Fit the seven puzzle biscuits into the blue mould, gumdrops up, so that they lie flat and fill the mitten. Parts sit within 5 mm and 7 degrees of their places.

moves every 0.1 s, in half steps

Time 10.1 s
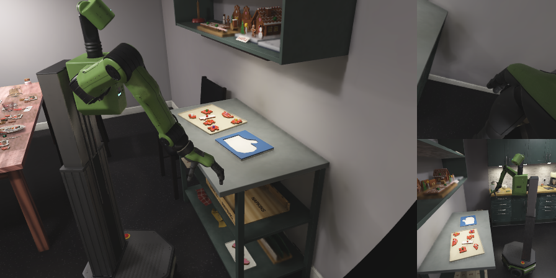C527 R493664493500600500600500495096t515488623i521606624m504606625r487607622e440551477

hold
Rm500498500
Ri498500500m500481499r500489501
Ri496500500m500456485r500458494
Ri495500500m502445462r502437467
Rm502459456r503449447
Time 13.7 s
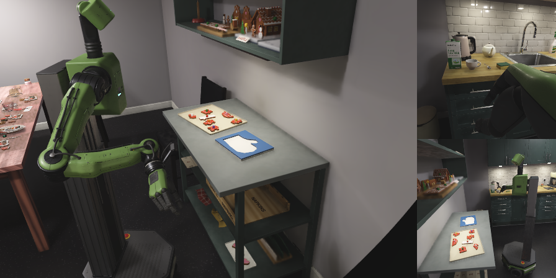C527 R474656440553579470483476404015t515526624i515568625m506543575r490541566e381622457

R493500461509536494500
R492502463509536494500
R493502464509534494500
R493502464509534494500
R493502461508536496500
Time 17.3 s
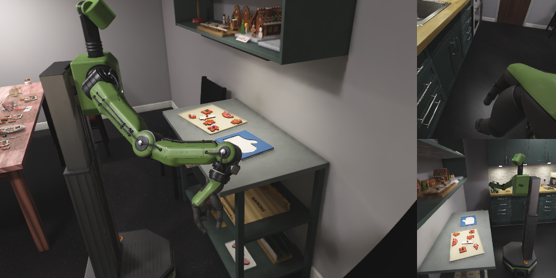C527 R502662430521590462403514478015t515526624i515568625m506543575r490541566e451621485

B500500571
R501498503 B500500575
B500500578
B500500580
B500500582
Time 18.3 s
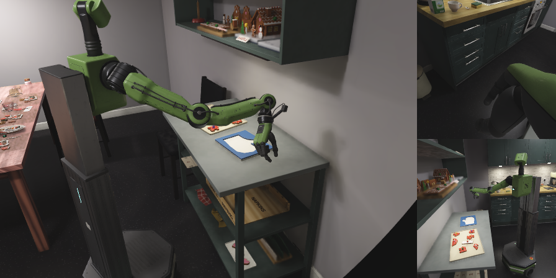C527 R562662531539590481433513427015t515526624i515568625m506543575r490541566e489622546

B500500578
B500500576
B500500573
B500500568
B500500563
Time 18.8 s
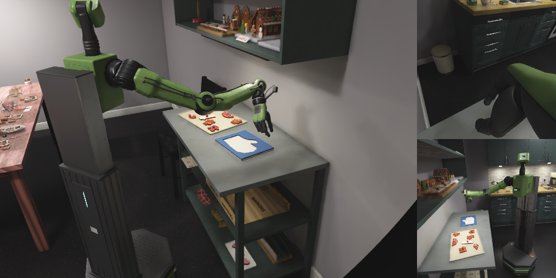C527 R568662586543590493456513411015t515526624i515568625m506543575r490541566e493622581

B500500558
B500500552
B500500545
R501498498 B500500539
B500500533
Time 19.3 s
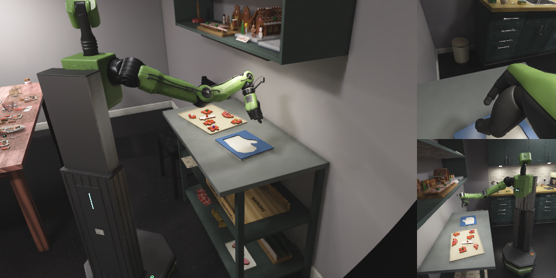C527 R562662623544590501474513404015t515526624i515568625m506543575r490541566e490622604

R501500498 B500500525
R501500498500502500500 B500500518
R501500496 B500500511
B501500505
R500500500 B508500506
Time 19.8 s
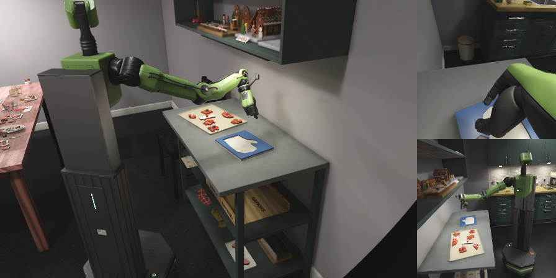C527 R559662635543590503479513403015t515526624i515568625m506543575r490541566e488621611

B520500514
B533501525
B544501533
R496502512 B553502539
B559502543
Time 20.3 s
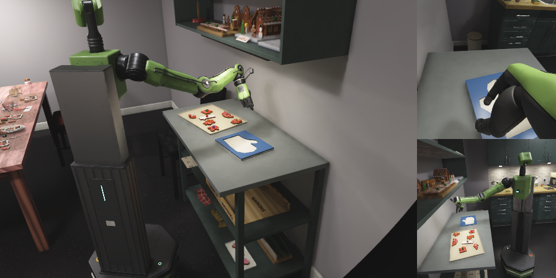C527 R556662672543590508489514402015t515526624i515568625m506543575r490541566e488621641

B562503546
B563503546
B561503545
B557502541
B550502536
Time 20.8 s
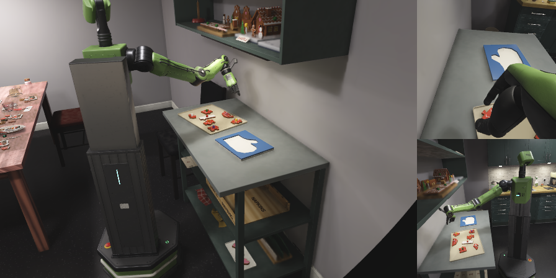C527 R541662736541590514506513401015t515526624i515568625m506543575r490541566e479621693

B540501529
B529501521
B517500512
R505498493
R505498493
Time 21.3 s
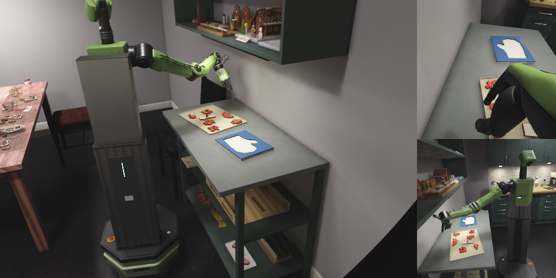C527 R533662761540590517513513402015t515526624i515568625m506543575r490541566e474621714

hold
hold
hold
hold
hold
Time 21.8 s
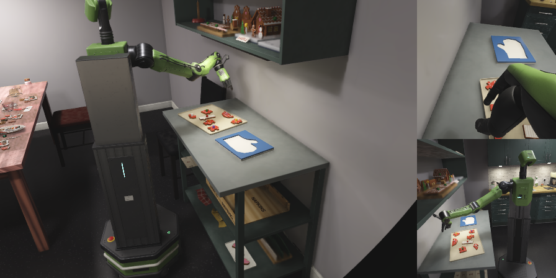C527 R533662760540590517513513402015t515526624i515568625m506543575r490541566e474621714

hold
R485538483492506504500
R471578468485514507500
R462592459483516508500
R460588456481514506500
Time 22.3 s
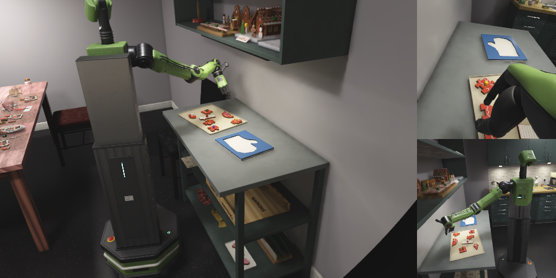C527 R528675754537593507504505400015t515526624i515568625m506543575r490541566e471625714

R459586454483512508500
R462580457485510507500
R477550474491506503500
R491516492
hold
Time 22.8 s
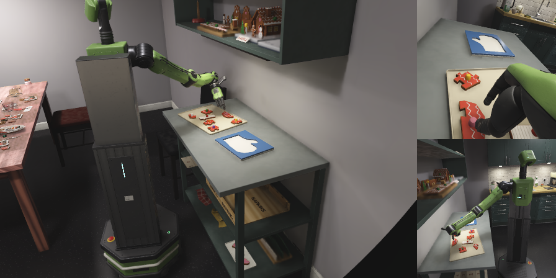C527 R520691745533594494497494400015t515526624i515568625m506543575r490541566e466631714

hold
hold
hold
R509518501506496499500
R519534501508494498500
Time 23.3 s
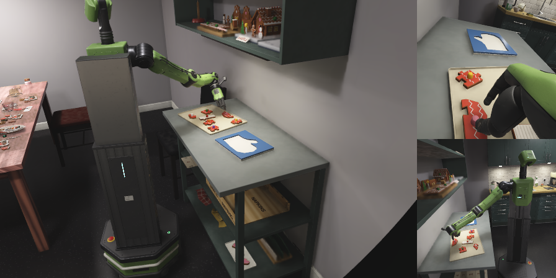C527 R522694745534594497499497400015t515526624i515568625m506543575r490541566e466631715

R514538500508494498500
R509534501507496500500
R503528499506498499500
R500520500t500504500i500497500
R500512500503500499500t500505500i500496500
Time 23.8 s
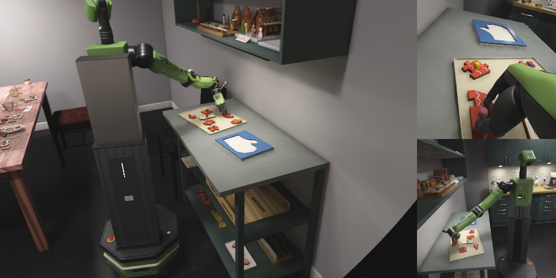C527 R523702745535594502501502400012t515528624i515567625m506543575r490541566e465631716

R500506500
Rt500504500i500496500
R499502502t500504500i500496500
Ri500496500
Rt500504500i500496500
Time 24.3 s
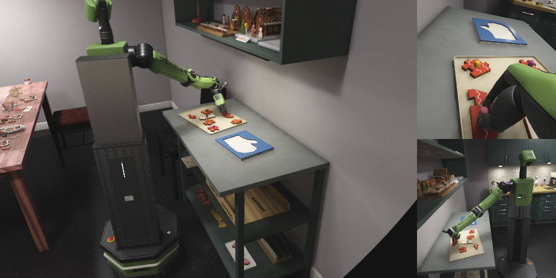C527 R523702745535594503501503400004t515533624i515562625m506543575r490541566e465631716

Rt500500499i500499500
Rt500503499i500498499m500500498r500500499
R500500500m500500497r500500498
R500492500t500504499i500496499r500500497
R500480500497500501500m500500497
R500470500496500499500r500500498
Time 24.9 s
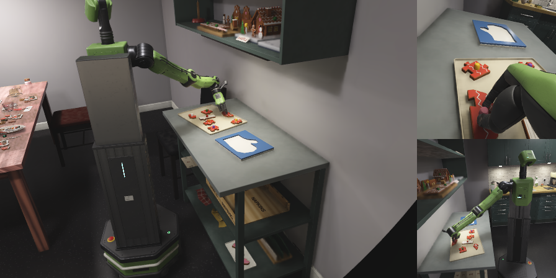C527 R524700746534594501501501400004t515533624i515561625m506544571r490541563e465631716

R500464500494500498500
R498456499494500498500
R498452499494500498500
R500468500
R498490499
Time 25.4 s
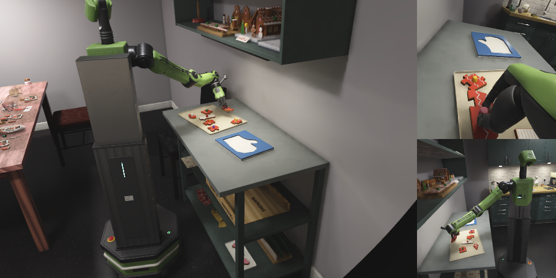C527 R524690745536593497501496400004t515533624i515561625m506544570r490541562e467631713

hold
hold
R498500499500500500500
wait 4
R500496500
R500486500e500486500
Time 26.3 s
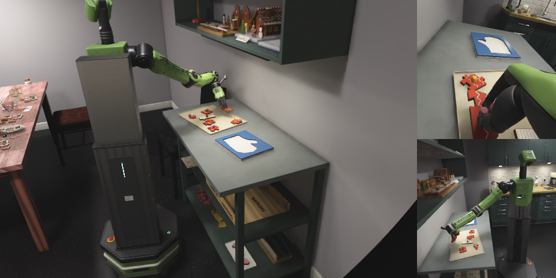C527 R523690745536593497501496400004t515533624i515561625m506544570r490541562e467631713

R500470500e500470500
R498458499e500460500
R498448499e501456498
R499444497e503454499
R499448497e503454499
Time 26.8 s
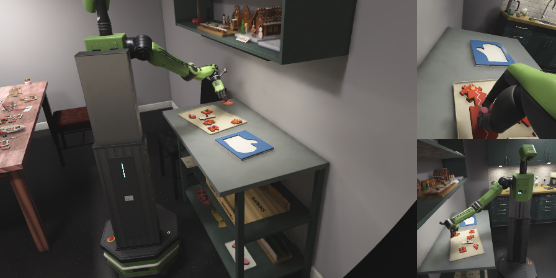C527 R523677745536593496501496400004t515533624i515561625m506544570r490541562e468621713

R498452499e500456500
R498454499e500456500
R498456499e500456500
R498456499e500456500
R498454499e500456500
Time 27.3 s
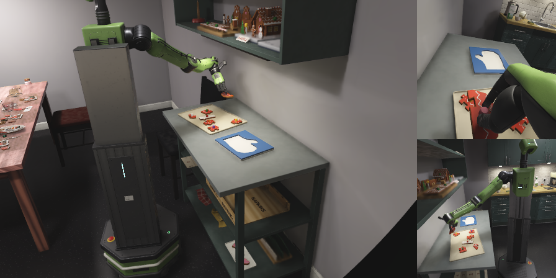C527 R523665745536593496501496400004t515533624i515561625m506544570r490541562e468608712

R498458499t501503500e500456500
R498468499e498458503
R498484499
hold
R500500500
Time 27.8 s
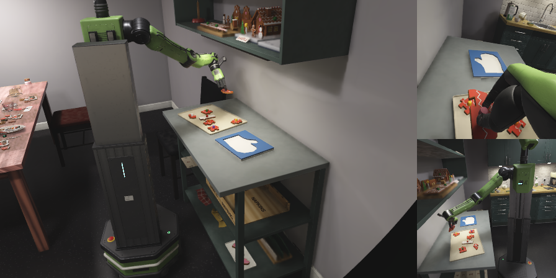C527 R523659745536593497501496400004t515533625i515561625m506544570r490541562e467600713

hold
hold
hold
B500500496
B500500484
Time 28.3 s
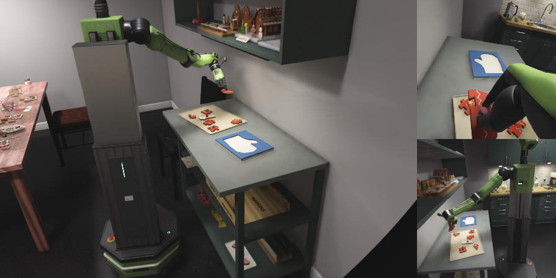C527 R524659744536593497500496400004t515533625i515561625m506544570r490541562e467600712

B500500468
R502500497 B500500454
R503500495 B500500443
R503498495 B500500434
B500500430
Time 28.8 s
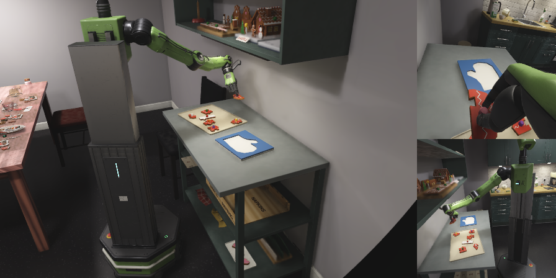C527 R542659711534593489480496402004t515533625i515561625m506544570r490541562e479600694

B500500429
R497498501500500500500 B500500432
B500500437
B499500446
B499500459
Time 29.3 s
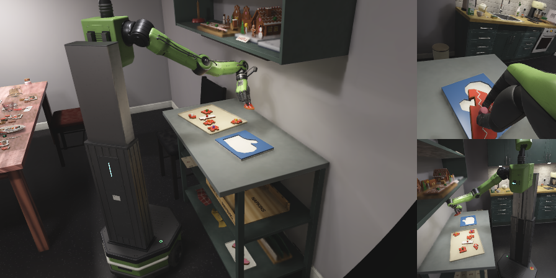C527 R553659670531593481458496409004t515533625i515561625m506544570r490541562e488600667

B500500473
R497498505 B500500488
hold
hold
hold
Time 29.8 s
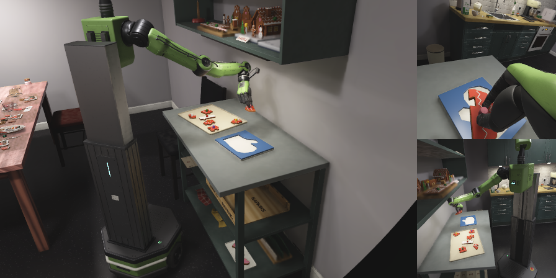C527 R554659665530593481455496411004t515533625i515561625m506544570r490541562e489600662

hold
hold
R501498496497484498500
R501496491492470494500
R500496486490464493500
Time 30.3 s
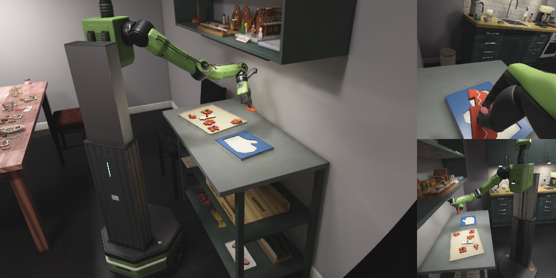C527 R554659664535592482468493405004t515533625i515561625m506544570r490541562e488604656

R500498483490464493500
R496500481490464493500
R496502481490466493500
R496504478490466493500
R494506474490464493500
